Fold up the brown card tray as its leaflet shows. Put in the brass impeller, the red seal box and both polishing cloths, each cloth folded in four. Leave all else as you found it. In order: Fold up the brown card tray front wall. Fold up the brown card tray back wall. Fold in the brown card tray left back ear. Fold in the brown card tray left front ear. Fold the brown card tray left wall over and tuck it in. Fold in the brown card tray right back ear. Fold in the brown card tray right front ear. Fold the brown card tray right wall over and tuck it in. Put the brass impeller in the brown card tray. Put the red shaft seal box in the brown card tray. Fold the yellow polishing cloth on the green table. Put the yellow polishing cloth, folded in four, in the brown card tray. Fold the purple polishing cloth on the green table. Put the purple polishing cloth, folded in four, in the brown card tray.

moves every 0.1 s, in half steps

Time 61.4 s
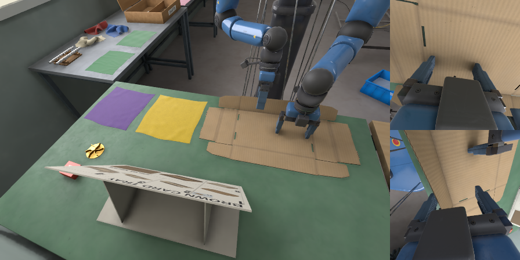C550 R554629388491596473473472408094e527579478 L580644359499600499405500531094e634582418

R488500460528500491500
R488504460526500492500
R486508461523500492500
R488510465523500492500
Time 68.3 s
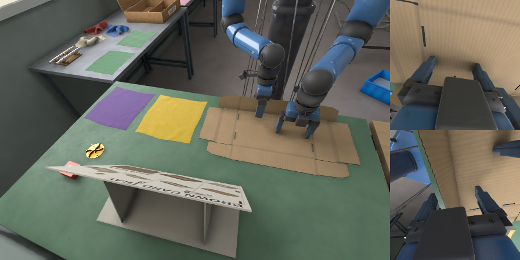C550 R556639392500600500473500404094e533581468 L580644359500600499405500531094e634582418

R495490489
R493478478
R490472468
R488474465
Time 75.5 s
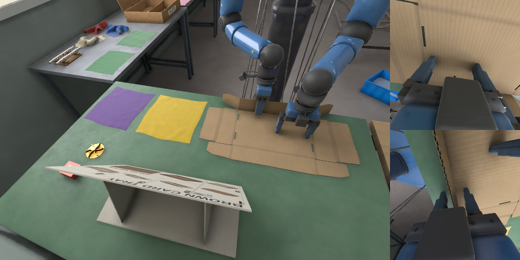C550 R555642391496599490473489404039e531580472 L580644359500600499405500531094e634582418

R501502497500500500496
R501500497500500500496
R499500496500500500496
R498502497500500500496
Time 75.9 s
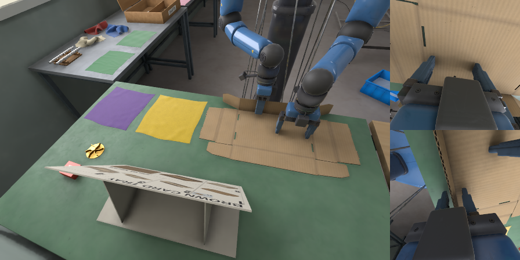C550 R555641391496599489473488404031e531580472 L580644359500600499405500531094e634582418

R498502497502500499496
R499502496502500499496
R499502496500500500496
R501502497500500500496
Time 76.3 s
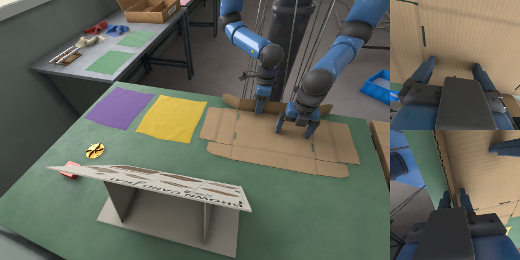C550 R555642391496599489473489404023e531580472 L580644359500600499405500531094e634582418

R501500497501500502496
R499500496501500502496
R499502496500500500496
R498502497502500499496
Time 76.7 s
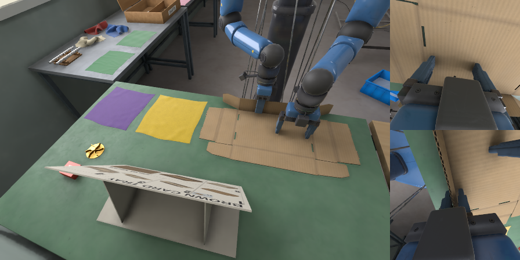C550 R555642391496599489474489404015e531580472 L580644359500600499405500531094e634582418

R498502497502500499496
R499502496500500500496
R501502497500500500496
R501500497500500500497
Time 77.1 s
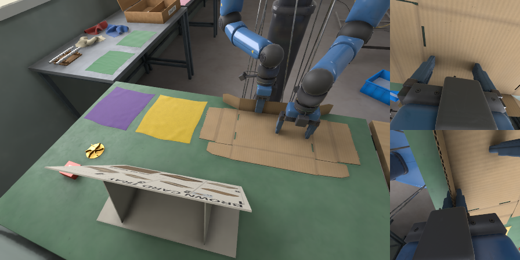C550 R555642391496599489473489404007e531580472 L580644359500600499405500531094e634582418

hold
R499500496500500500497
hold
L507536507
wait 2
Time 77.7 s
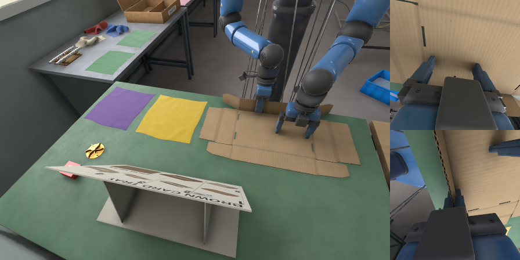C550 R555642391496599489474489404006e531580472 L580644359500600499405500531094e634582418

L507520507503506498500
L509502506503510498500
R499500496500500500500 L508474504503516498500
L504448499502520499500
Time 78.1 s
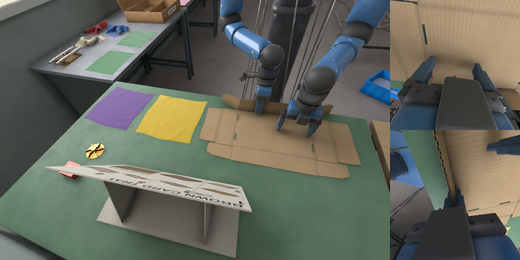C550 R555642390496599490474489404006e531581472 L581640359500600501407500538094e635582418

L500452493503526501500
R501502504 L498470489504530499500
R502500506498500501500 L497482485506530498500
R501498509494500502500 L496488483507532500500
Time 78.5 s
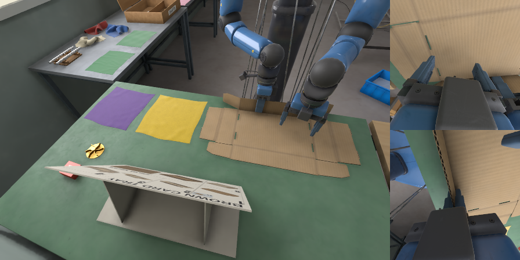C550 R556641391496599488474488404006e531580472 L580633357501600504418498557094e632581415

R505496514489500502500 L496492483506532501500
R507494522488500503500 L496490483506532501500
R508494526486500505500 L497490485507532500500
R508492523485500503500 L497490485504532499500
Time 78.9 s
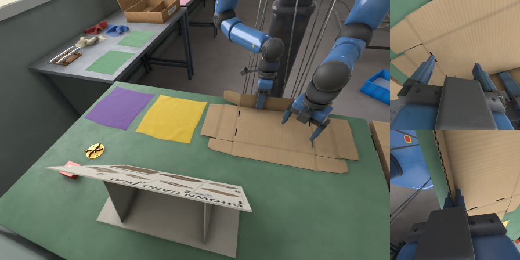C550 R557640396493597479474478406006e526578479 L580631353502600509435495575094e629580411

R508492523485500503500 L497490485504532499500
R507492522488500503500 L497488485506532501500
R507496517489500502500 L497490485507532500500
R505496511492500503500 L498490482507532500500
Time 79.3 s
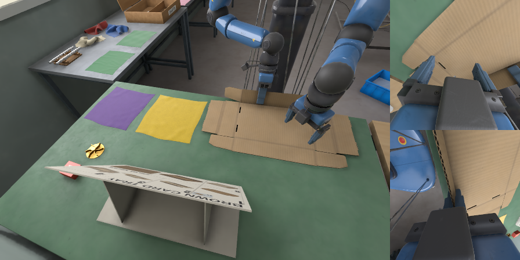C550 R558638400491595470475469409006e519576483 L579628350505599512455491589094e626579406

R502498506 L496492483506530501500
L494494485507530503500
L494496485508532504500
L494496485508532504500
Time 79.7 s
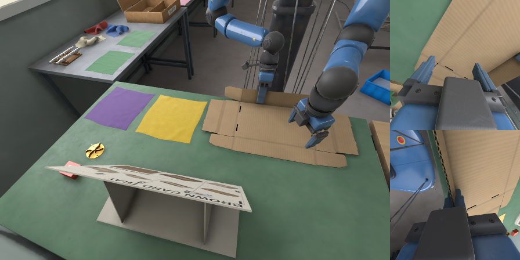C550 R558638400490595469475468409006e517576483 L578627346506598517478485596094e623578401

L495496486508530504500
L494496485508530504500
L493498486509530503500
L493496486508532504500
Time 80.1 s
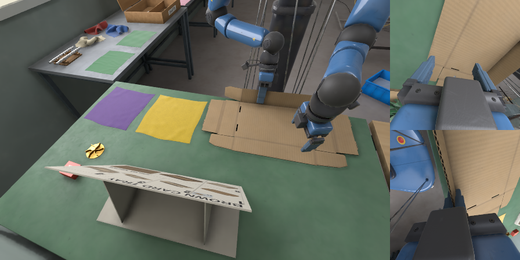C550 R558638400490595469475468409006e517576483 L577626343507597522502478598094e619576396

L494496485508532504500
L494498485508530504500
L493508483511526502500
L493522483514520500500
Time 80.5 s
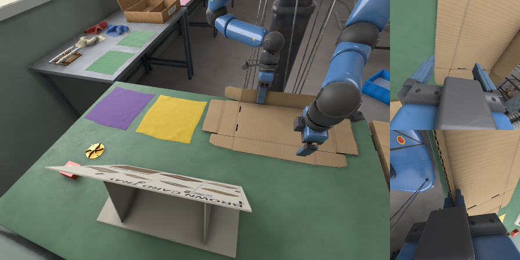C550 R558638400490595469475468409006e517576483 L575627340510596528523471593094e616573390

L493538483515512497500
L494552485518504495500
L498546489517500493500
L498530494514500495500
